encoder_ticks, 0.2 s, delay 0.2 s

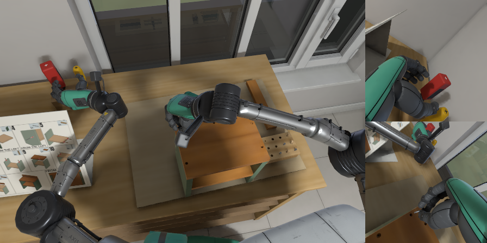R joints 101 0 -71 89 74 -79 36, 398 207 294, 0 -1 -100, 60 80 -1, 1, tips 15 39 124, 24 55 125, 6 53 125, -10 40 64, -21 39 58. L joints 59 69 -57 93 -1 -91 172, 569 595 232, 81 53 -25, 55 -83 0, 54, tips 15 -12 124, 21 -81 126, 4 -82 126, -13 -82 122, -28 -84 110. Torso joints 278. Base. Camera 78 174 880, 50 4 -87, 9 -100 1
3200,2052,1241,3065,2894,1144,2461,1,15,39,124,24,55,125,6,53,125,-10,40,64,-21,39,58,2721,2835,1398,3102,2040,1011,4010,54,15,-12,124,21,-81,126,4,-82,126,-13,-82,122,-28,-84,110,278,0,0,2048

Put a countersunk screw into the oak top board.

3197,2057,1232,3072,2891,1155,2466,0,15,39,124,24,55,125,6,53,125,-10,40,65,-21,39,58,2722,2835,1398,3103,2040,1011,4009,54,15,-12,125,21,-82,125,4,-82,126,-13,-82,122,-28,-84,110,278,0,0,2048
